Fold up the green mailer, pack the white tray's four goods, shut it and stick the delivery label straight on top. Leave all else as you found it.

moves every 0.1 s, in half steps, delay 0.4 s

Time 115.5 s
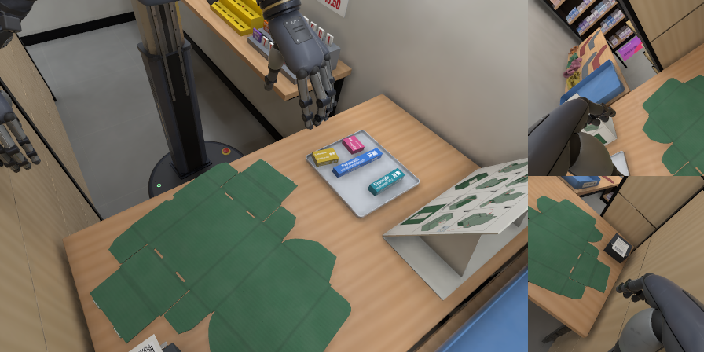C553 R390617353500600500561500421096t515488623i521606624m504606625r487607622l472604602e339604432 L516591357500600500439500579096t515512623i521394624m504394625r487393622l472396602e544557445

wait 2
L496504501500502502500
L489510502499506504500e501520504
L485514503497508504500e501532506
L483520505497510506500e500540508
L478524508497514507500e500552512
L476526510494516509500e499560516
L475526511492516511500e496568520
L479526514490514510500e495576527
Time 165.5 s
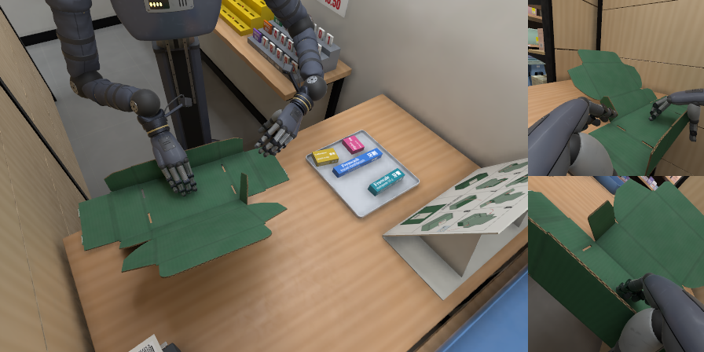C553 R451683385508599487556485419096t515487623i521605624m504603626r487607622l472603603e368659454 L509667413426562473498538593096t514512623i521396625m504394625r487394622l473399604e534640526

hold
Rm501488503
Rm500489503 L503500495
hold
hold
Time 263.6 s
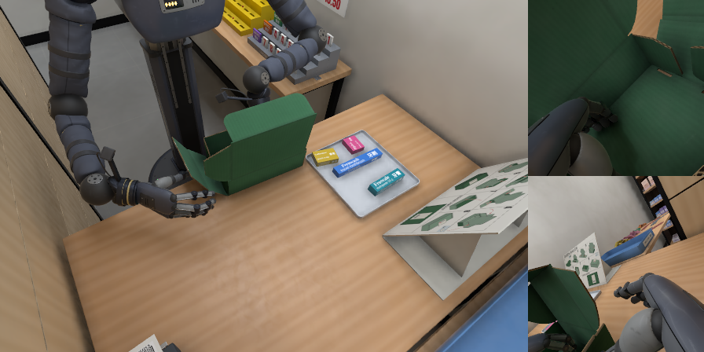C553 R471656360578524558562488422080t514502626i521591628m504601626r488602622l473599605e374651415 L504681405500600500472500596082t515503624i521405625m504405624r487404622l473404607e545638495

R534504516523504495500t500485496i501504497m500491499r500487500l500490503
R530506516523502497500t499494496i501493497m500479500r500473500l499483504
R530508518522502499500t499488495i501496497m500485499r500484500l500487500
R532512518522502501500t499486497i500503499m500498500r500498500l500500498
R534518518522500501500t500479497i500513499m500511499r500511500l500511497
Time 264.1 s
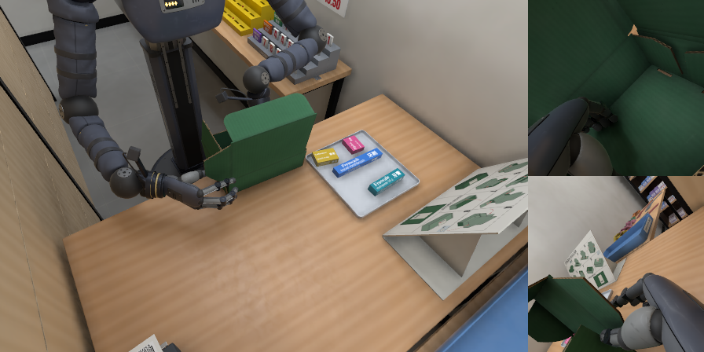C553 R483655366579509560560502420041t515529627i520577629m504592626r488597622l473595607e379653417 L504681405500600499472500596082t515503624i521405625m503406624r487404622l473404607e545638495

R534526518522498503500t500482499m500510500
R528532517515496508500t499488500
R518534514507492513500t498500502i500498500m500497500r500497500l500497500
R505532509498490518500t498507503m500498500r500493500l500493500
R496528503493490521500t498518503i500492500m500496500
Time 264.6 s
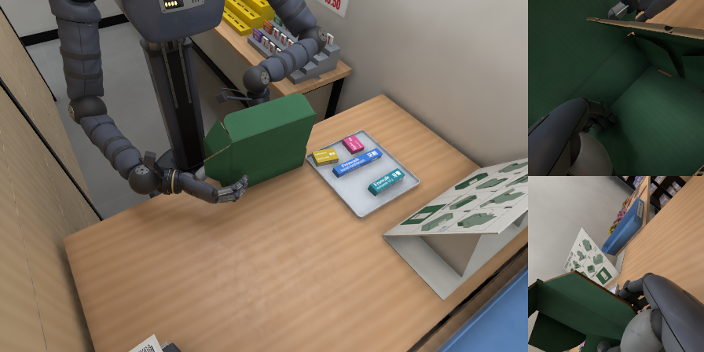C553 R491656370580494559559518421057t516509621i521580626m504580626r488581622l473583610e384655419 L504681405500600500472500596082t515503624i521405625m503405624r487404622l473404607e545638495

R490522501491490525500t498527500i500489499m500495499
R490518499491488527500t499537494i499483497m500490498l500499500
R492514497492486531500t499533492i499483497m500488498
R495512495494486532500t495491501i500507501m500501501
R497510494496492520500t493477504
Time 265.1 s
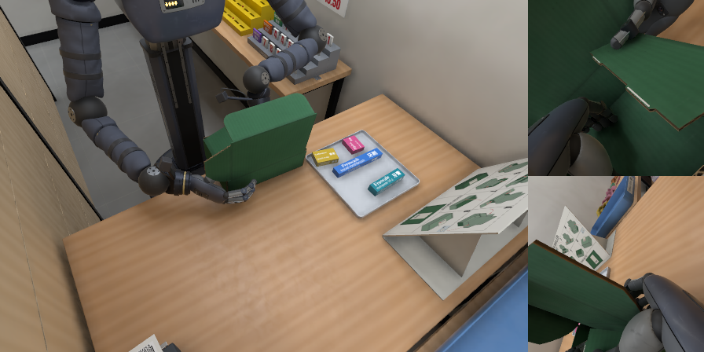C553 R494664374576501565562530427062t519505624i521581625m504583625r488580622l473582609e384654415 L504681405500600500472500596082t515503624i521405625m504405624r487404622l473404607e545638495

Rt492474503
Rt493483500
hold
Rt494496499
Rt495501499
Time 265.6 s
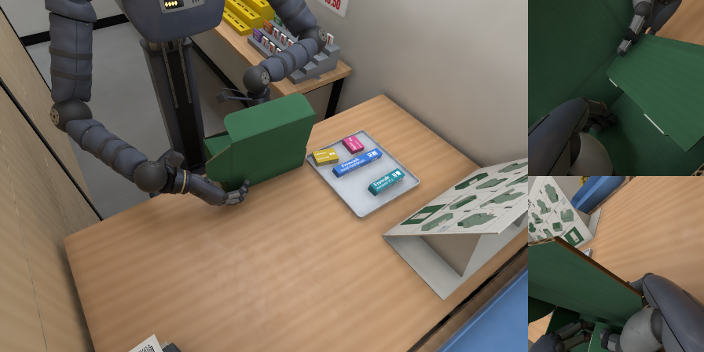C553 R491668375566523571560540431039t518522624i521575625m504577625r488579622l473581609e380648405 L504681405500600500472500596082t515503624i521405625m504405624r487404622l473404607e545638495

Rt495503499
Rt495505500
Rt495506500
Rt495507500
Rt496508500
Rt496509500
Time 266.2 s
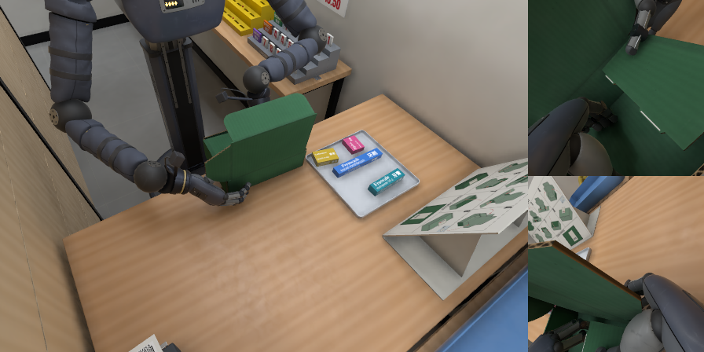C553 R491668375566524572560540431057t515507624i521578625m504578625r488579622l473581609e380648405 L504681405500600500472500596082t515503624i521405625m504405624r487404622l473404607e545638495

Rt496510499
Rt497510499
Rt497510499
Rt497509499
Rt497509499
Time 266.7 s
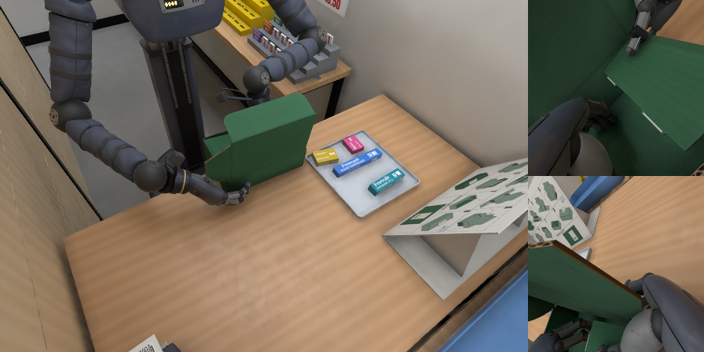C553 R491668375566524572560541431053t514510625i521578625m504578625r488579622l473581609e380648405 L504681405500600500472500596082t515503624i521405625m504405624r487404622l473404607e545638494

hold
L498504498504496502500
L494466485501486506500e495498475
L487428472497482508500t500493501i500505501m500505501r500509500l500507502e495494459
Rt497505500 L479408473495486507500t501486501i500509501m501508500e492490451
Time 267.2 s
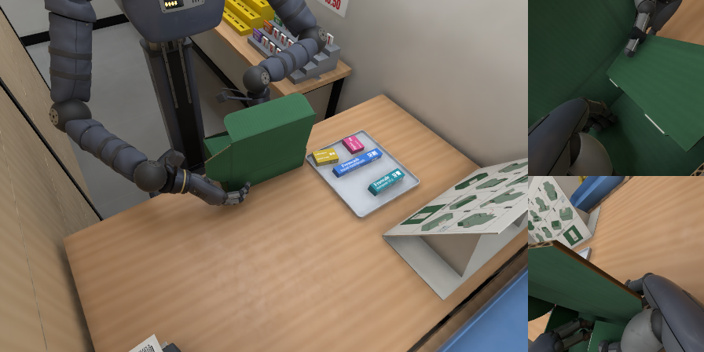C553 R491668375566524572560540431048t515515624i521578625m504578625r488579622l473581609e380648405 L504681405500600500472500596082t515503624i521405625m504405624r487404622l473404607e545638494

Rt497504500 L467418476497492508500t500499499i500504500m500503500r500501499l500502501
Rt497503500 L455440472497496506500t500496499i500508499m500508500r500504500l499502500
L451472470497500506500t500494499i500508499m500505500
R500504500t497502499 L455504472497500506500t500497500i500505500m500505500r500505500l500503500
R500508500t497501499 L468524482497500506500t500496500i500503500m500505500r500505500l500503499
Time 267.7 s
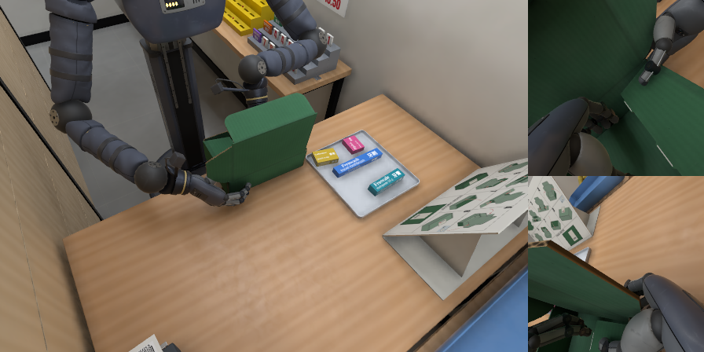C553 R491668375565524572560541431045t515518624i521578625m504578625r488579622l473581609e380648405 L500666400494600497461500592067t515493626i521411626m504410625r487412622l473413610e543637484

R502512502 L483532492497500506500t500496500i500503500m500502500r500504500
R502514502t496501500 L494536497497500508500t500487499i500507500m500503500
R500512500t495501500 L498538498497500508500t500499500i500501500m500501500
R500510500 L498542500495500509500i500498500e505510527
L500550504495500511500
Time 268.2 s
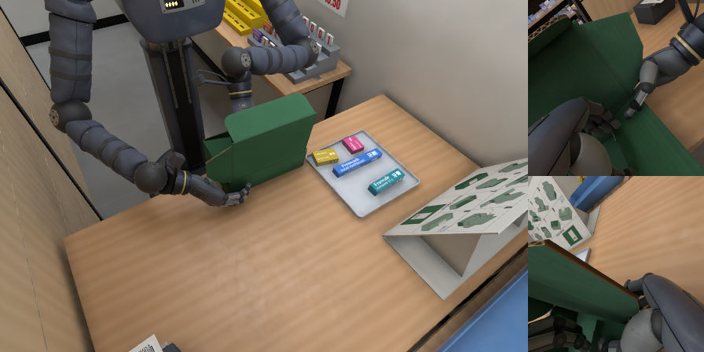C553 R491669374565524572560541431046t516517624i521578625m504578625r488579622l473581609e380648405 L489664394489599495460500592055t515489625i521419625m504418625r487417622l473417609e536640478

Rt494502499 L502552502497500512500i500497500
L500548500497500510500
Rt493503499 L498540500i500498501
L498530500500500502500i500499501
R492496497494496497500t493502500i500501500m500501500l500501500 L498520500
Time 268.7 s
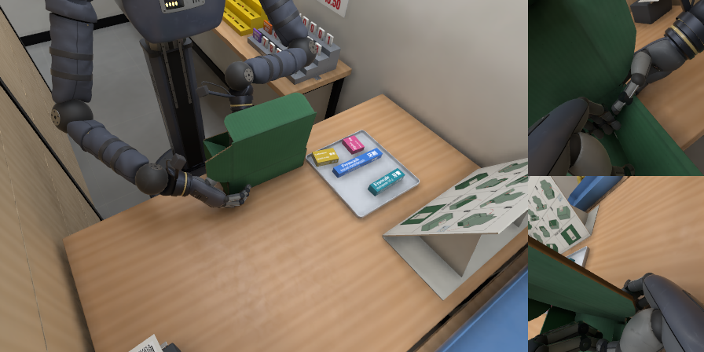C553 R491670374565524572560541431048t517515625i521578625m504578625r488579622l473581609e380648405 L488674394480598491460501592052t515486624i521420625m504419625r488419622l473417609e536643485

R481480490484492496500t493501500
R472474481476490495500t493497500i500503500m500503500r500502500l500503500
R465478476475490493500t496496500 Lm500500501
R463486475477490491500t498494500i500503500m500503500r500504500l500503500 L498516502i501500500
R460496479479490489500t498495499m500502500
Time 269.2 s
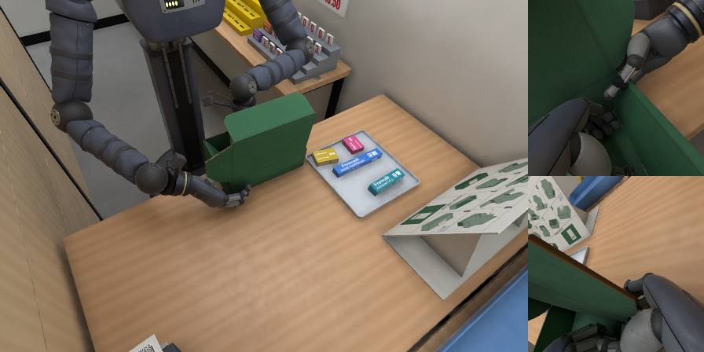C553 R491669374565526572561540431047t515517624i521578625m504578625r488579622l473581609e380648404 L488680394478597488460502592052t515487625i521419626m504420625r488420621l473417609e535644488

R465512486479490489500t499496499
R482530496479492491500t504499500 Li501500499r499498501
R502540504477496491500t505499500i500502500m500502500r500502500l500502500
R517538512475498489500
R518534514473500489500t501499500i500503500m500503500r500502500 Lm499499501r499497502
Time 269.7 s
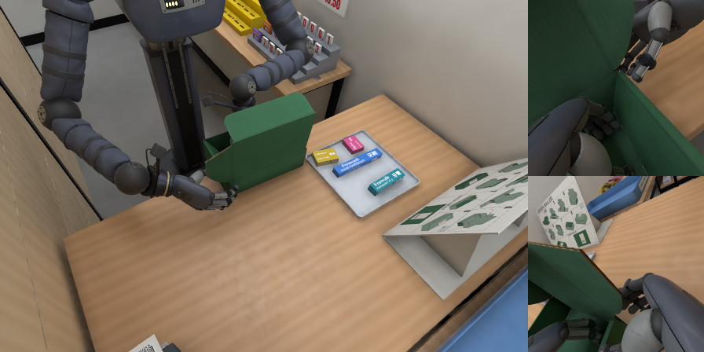C553 R480665369560538570570518431057t510510624i521582625m504582625r488583622l473585609e373645404 L488680393478597487460503591052t515487625i521419626m504420625r488420621l473417609e535645488

R513528510471500490500l500501500
R507518505476500495500m500501500 L494510501m499498501r498497502
R504508498488500499500 L490496499
R502504498 L481490492i501501501r499497501
L470488484502502504500m500501500
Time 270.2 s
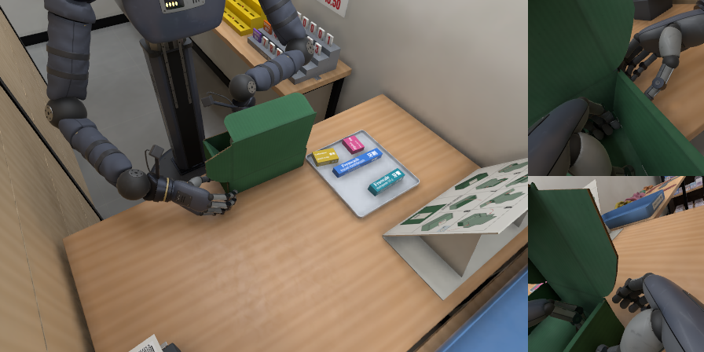C553 R482675371562549561572495431061t515509624i521585625m504585625r488586622l472588609e375650411 L488680393478597487460503591052t515487625i521419625m504420625r488420621l473417609e535645488

L473490489r501501499
Rt501501500 L486496496r501502499
R502500502t501501501
Rt502502501
hold
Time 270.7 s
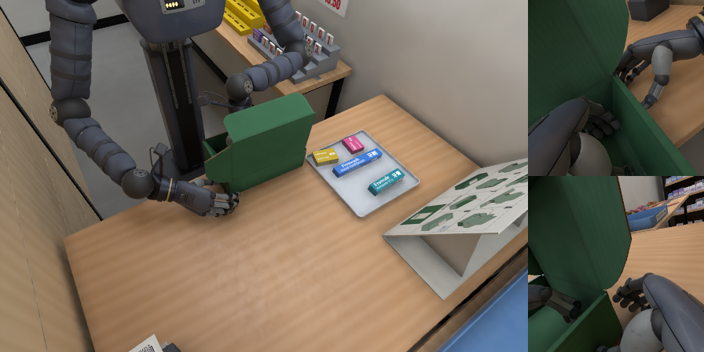C553 R482677371563553557572488432063t514507624i521586625m504586625r488586622l472588609e375650412 L483679391477597489460500592052t515487625i521420626m503419626r486417623l473417609e532645484

R503502504 L494500497
R507502505t503503500 L489500495
R511502507 L483500494i502498500
R513502510500502498500t504505500 L479502491
R515502512 L475502489i503497500
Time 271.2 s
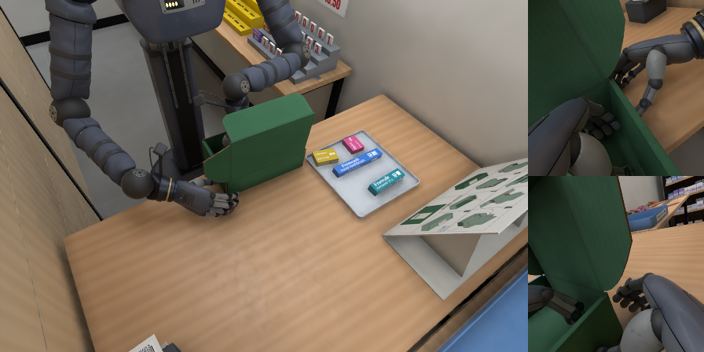C553 R482677371562553557573488432064t514507625i521586625m504586625r488586622l472588609e375650412 L483678391477597489460500592051t515487625i521421626m503420626r487419622l473417609e532645484

R516504514t506508501 L473502489i503496500
R518506514t507509501 L471502488e490498483
R520506517t509510501 L473502491i505495501
Rt509511501 L481502492i506495501
R514504514t510513501 Li507495501
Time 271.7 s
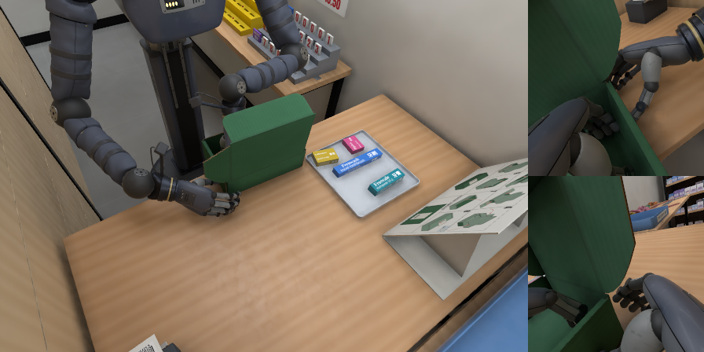C553 R483676371562553557573488432067t511504624i521586625m504586625r488586622l472588609e376650411 L481678390478597489459501591051t515487625i518422625m503420626r487419622l473417609e529646482

Rt511514501 Li507494501
Rt512515501 Li508494501
Rt513516501 Lt502499500i508493501
R511506509t514518501 L486502496t503499500i509493501
R503506504 L492500501i508492501
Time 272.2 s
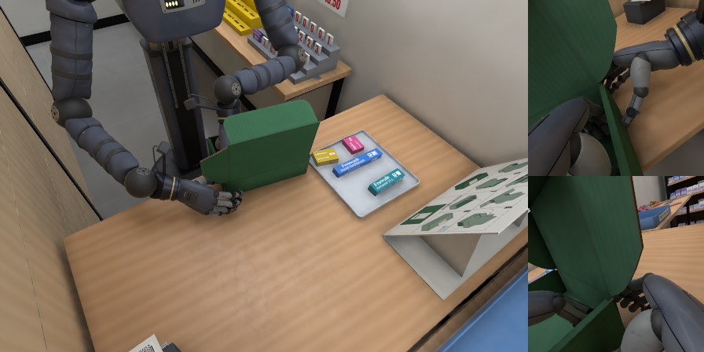C553 R484676371561554558573488433068t510503624i521586625m504586625r488586622l472588609e377650411 L479679389478597489458501591051t514487624i518422625m503420626r487419622l473417609e528646480

R496504502t514519500 L500500504i508492501
R492500499 L507500507t501500500i508494501
R489498495t511513499 L513500510502504498500t499500500
R483498492t508509499 L519498512503504492500i504501500
R483500492t503504499 L519498510503502492500i502503500
Rt495494500 L513498506i497505500
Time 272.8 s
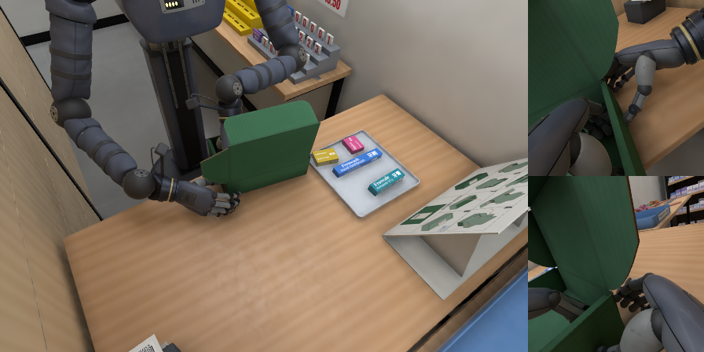C553 R483677371561554558573488433061t515510625i521586625m504586625r488586622l472588609e376650411 L479679389477597489458500591053t516486624i522417625m503420626r487419622l473417609e529646481

Rt491488500 Li495504500
Rt492489500 Li495503499
Rt495493500 L500500500i496502499
hold
hold
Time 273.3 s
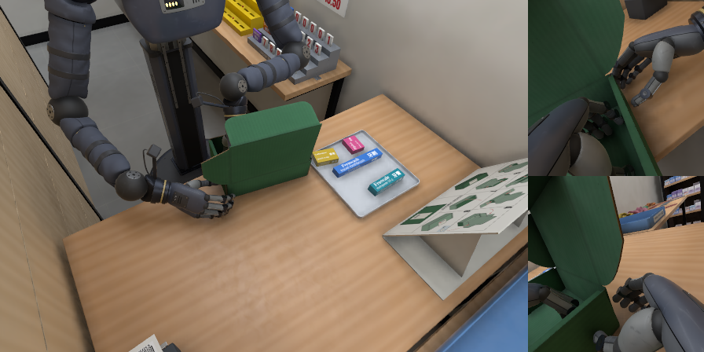C553 R479677369563553557572488432053t522518624i521586625m504586625r488586622l472588609e374650412 L484678392481598491460500592053t515487624i526417626m503420626r487419622l473417609e532645483

R498498502 L498500500
R496498503
hold
hold
hold
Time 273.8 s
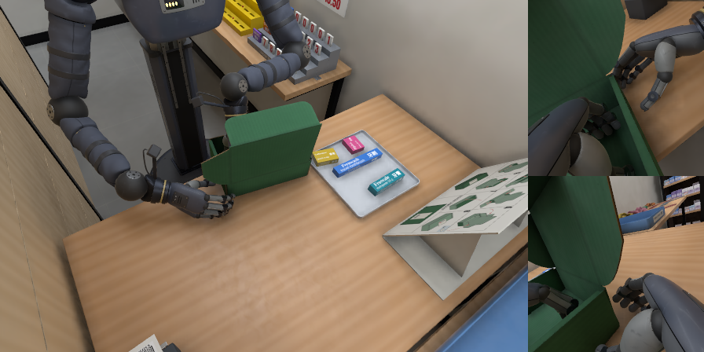C553 R479677369563553557572488432062t515509624i521586625m504586625r488586622l472588609e374650412 L484678392481598491460500592051t515487624i521420625m503420626r487419622l473417609e532645483

R463482493497504496500t500507500i500492500m500493500r500494500l500493500 L498500496500496500500
R425462489495508487500t500513500i500487500m500488500r500488500l500487500 L497500490500492502500
R415448486502508480500t500512500i500488500m500488500r500488500l500488500 L493498487500492502500
R424442483509504475500t500502500i500499500m500499500r500494500l500495500 L490498487500490502500
R436434480514502471500t500511498i500494499m500497499r500495500l500496500 L480498479500488500500
R448432482513502473500t500502500i500496500m500496500 L469500474500486500500
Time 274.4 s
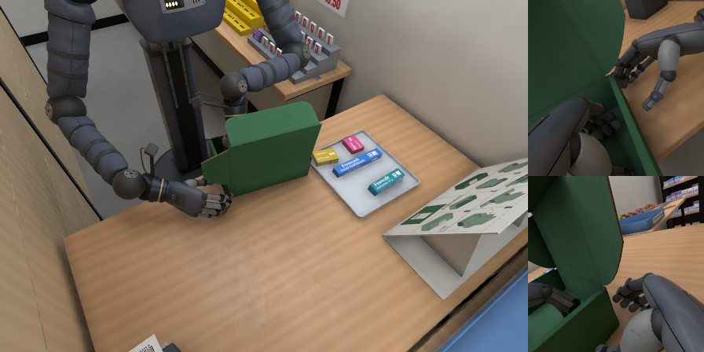C553 R473674368566552555570485430054t515512624i521581625m504582625r488582622l473583609e367649416 L484678391481598491458500591051t515487624i521420625m503420626r487419622l473417609e530645482

R469456488508500485500t500502500 L471502476500484500500e463504469
R488486497t500503500i500499500m500499500 L478502483500484500500
R500498500500500498500t501517496i500493498m500497498 L489500491498486500500
Rt500502500i500499500m500499500 L498500498498486500500t500505500i500496500m501496499r500496500l500496500
Rt499494501i500502501 L515500510500488498500t500513500i500487500m501488499r500488500l500491500
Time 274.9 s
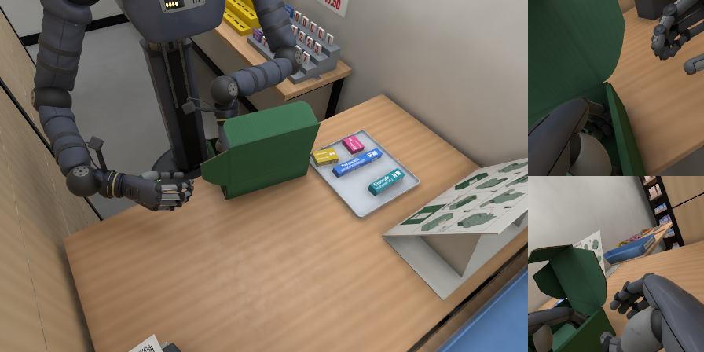C553 R457658364577533555563476426031t515525623i521570625m504573625r488571622l472573609e360648420 L479678386481597489449500586051t515486624i521420625m503420626r487419622l473417609e524647477

R502500496t499491502i500503501m500500501r500499500l500499500 L532500520500494496500t500515500i500485500m500485500r500486500l500489498
R513492477504496497500e516498470 L541498527502502484500
R523484456507490491500e537496446 L545498532503508472500l500496498
R529480445507488489500 L545500530502510468500m500499500l500497499
R529480445509488491500 L544502523502510470500
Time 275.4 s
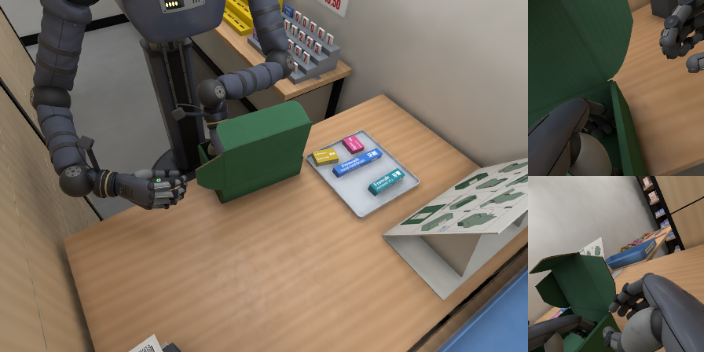C553 R455656364578530555562475426025t515529623i521568625m504570625r488570622l472572609e360647421 L477678384483598486438500579062t515492625i521414625m504415625r487414622l473412609e519648474

R527478447509490491500 L542500501502506480500
R526478449507490489500 L541498479e522484488
R529480447507490489500 L542500467e520482486
R529482445507490491500 L543502463e516484488
R529480447507490491500 L541500463e514486488
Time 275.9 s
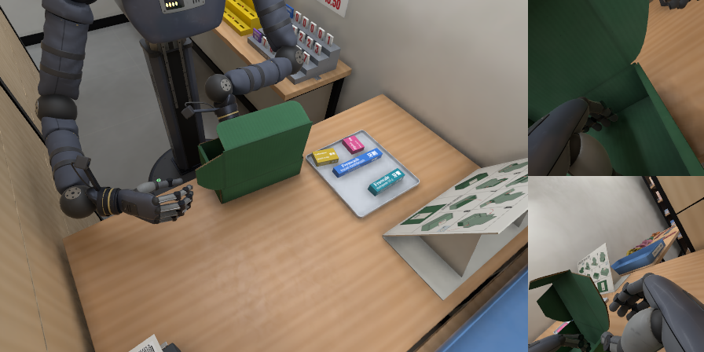C553 R461651351574520564567475430029t515525624i521569625m504569625r488569622l472572609e374646404 L491678392506599488445514583083t515502624i521404625m504404626r487404622l473403606e528645479

R526480453507490491500 L538498468
R516486470505494495500 L524498481
R505496491
hold
hold
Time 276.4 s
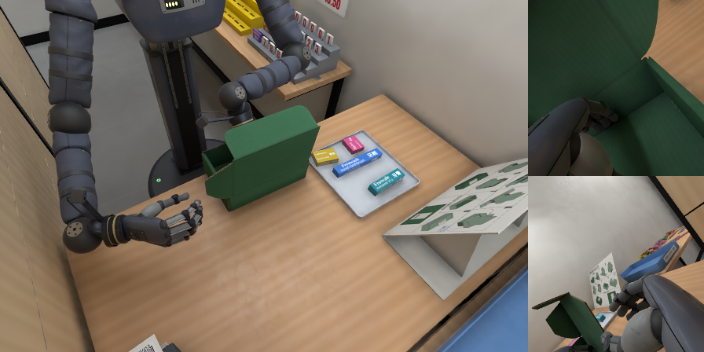C553 R468645339569508572571473435029t515525624i521569625m504569625r488569622l472572609e388640391 L501678384508599488446514583083t515502624i521404625m504404626r487404622l473403606e532642476

hold
hold
hold
R502500500 L500502502
hold
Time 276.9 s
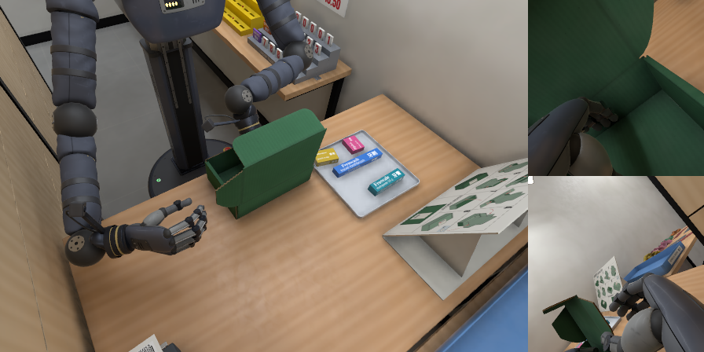C553 R470643335567505574572473436029t515525624i521569625m504569625r488569622l472572609e394636386 L504678381508599488446514583083t515502624i521404625m504404626r487404622l473403606e532641475

hold
hold
hold
B501500501
B503500501
